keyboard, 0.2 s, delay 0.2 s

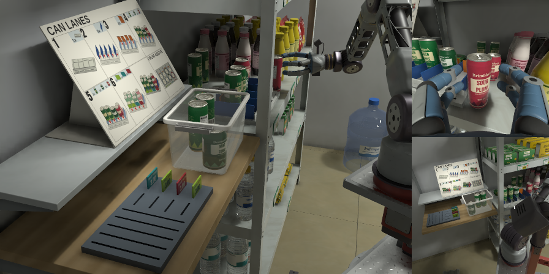R 305 486 1644, -99 7 8, 8 -6 100, 66, tips 19 -41 146, 18 41 147, -18 41 146, -18 -41 146. Base. Camera 600, 0 44 90, 100 1 0

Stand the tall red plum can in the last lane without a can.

> a1 r4 w8 q11 l5
